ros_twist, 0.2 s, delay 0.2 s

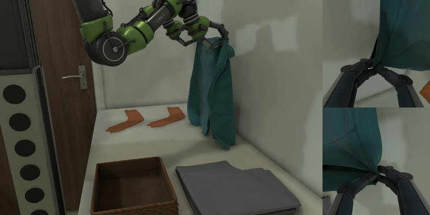R 634 -99 448, 91 -1 -41, 41 0 91, 0, tips 0 -6 141, 12 9 146, -12 8 145. L 635 165 449, 91 0 -41, -41 0 -91, 0, tips 0 2 141, 12 -7 145, -12 -2 143. Base. Camera 104 -965 469, 28 92 -28, 95 -30 -3

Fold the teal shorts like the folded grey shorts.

right_twist: {linear: {x: -0.098, y: 0.008, z: -0.057}, angular: {x: 0.01, y: 0.05, z: 0.04}}
right_gripper: {position: 0.000}
right_thumb: {thumb_x: 0.000, thumb_y: 0.000, thumb_z: 0.000}
right_index: {index_x: 0.000, index_y: 0.000, index_z: 0.000}
right_middle: {middle_x: 0.000, middle_y: 0.000, middle_z: 0.000}
left_twist: {linear: {x: -0.095, y: 0.010, z: -0.059}, angular: {x: 0.03, y: 0.06, z: 0.00}}
left_gripper: {position: 0.000}
left_thumb: {thumb_x: 0.000, thumb_y: 0.000, thumb_z: 0.000}
left_index: {index_x: 0.000, index_y: 0.000, index_z: 0.000}
left_middle: {middle_x: 0.000, middle_y: 0.000, middle_z: 0.000}
cmd_vel: {linear: {x: 0.000, y: 0.000}, angular: {z: 0.00}}
